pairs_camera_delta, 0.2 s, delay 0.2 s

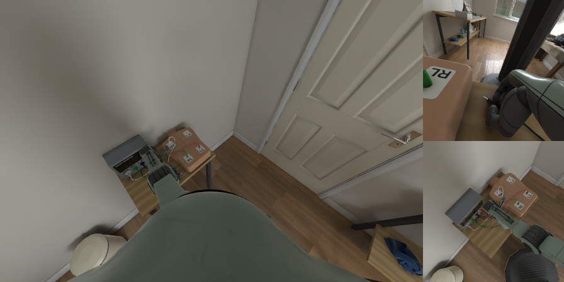R -233 236 971, 28 39 88, 50 72 -48, 3, tips 22 41 129, 24 72 130, 8 53 90, -14 48 79. Base. Camera 918, 0 -60 -80

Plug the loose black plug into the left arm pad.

position x=+3 y=+4 z=-2 rotation rx=-0.3 ry=+0.0 rz=+0.0 grip=-2 thumb thumb_x=+2 thumb_y=+14 thumb_z=-6 index index_x=+2 index_y=-13 index_z=-6 middle middle_x=+0 middle_y=+0 middle_z=-3 ring ring_x=+0 ring_y=+0 ring_z=-2 | base forward=+0 left=+0 turn_left=+0.0
